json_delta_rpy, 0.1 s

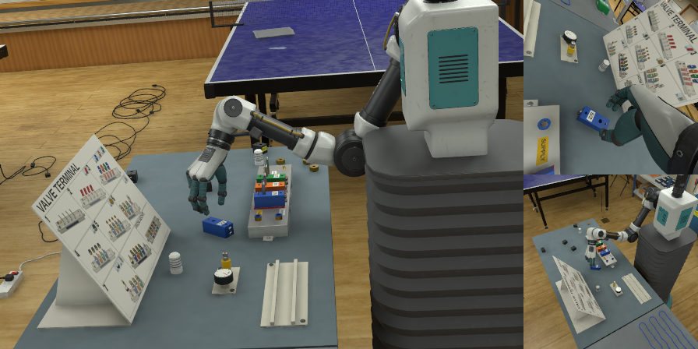R 523 -137 74, 0 0 -100, 59 80 0, 44, tips 14 18 125, 23 77 126, 6 77 125, -10 41 66, -21 39 59. Base. Camera 221 1525 795, 10 -93 -36, -99 -7 -9

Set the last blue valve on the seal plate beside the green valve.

{"arm": {"position": {"x": -0.1, "y": -0.2, "z": -1.3}}}
